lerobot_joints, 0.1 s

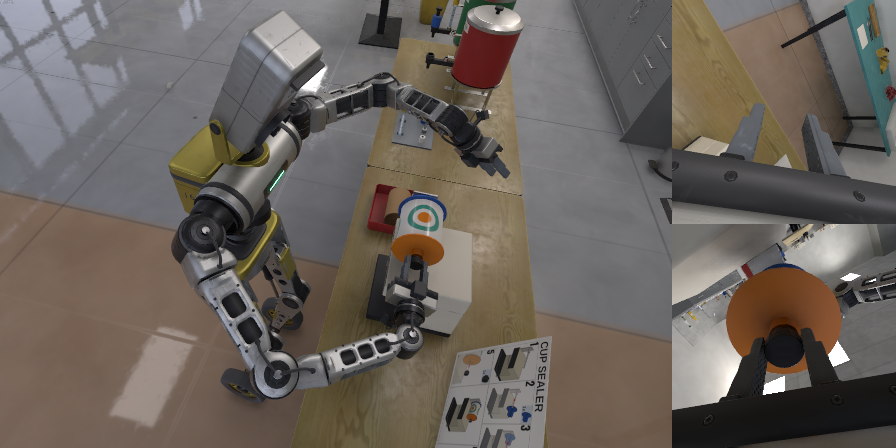R joints 61 32 -75 77 -19 56 98, 474 21 319, -14 99 0, -95 -14 27, 35. L joints 88 58 -74 99 -128 73 101, 604 322 423, 76 14 -64, 59 -57 57, 40. Torso joints 464. Base. Camera 449 -582 1134, -19 61 -77, 93 36 5
{"right_j1.pos": 61.1, "right_j2.pos": 32.4, "right_j3.pos": -74.8, "right_j4.pos": 77.1, "right_j5.pos": -19.0, "right_j6.pos": 55.8, "right_j7.pos": 98.2, "right_grip.pos": 32, "left_j1.pos": 88.5, "left_j2.pos": 57.8, "left_j3.pos": -73.9, "left_j4.pos": 99.3, "left_j5.pos": -127.6, "left_j6.pos": 72.8, "left_j7.pos": 101.0, "left_grip.pos": 36, "t1.pos": 463.5, "forward.pos": 0.0, "left.pos": 0.0, "turn_left.pos": 0.0}

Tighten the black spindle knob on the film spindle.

{"right_j1.pos": 65.4, "right_j2.pos": 33.1, "right_j3.pos": -81.5, "right_j4.pos": 77.0, "right_j5.pos": -12.7, "right_j6.pos": 54.9, "right_j7.pos": 123.1, "right_grip.pos": 0, "left_j1.pos": 88.5, "left_j2.pos": 57.8, "left_j3.pos": -73.9, "left_j4.pos": 99.2, "left_j5.pos": -127.5, "left_j6.pos": 72.8, "left_j7.pos": 100.9, "left_grip.pos": 36, "t1.pos": 463.5, "forward.pos": -0.1, "left.pos": 0.0, "turn_left.pos": 0.0}
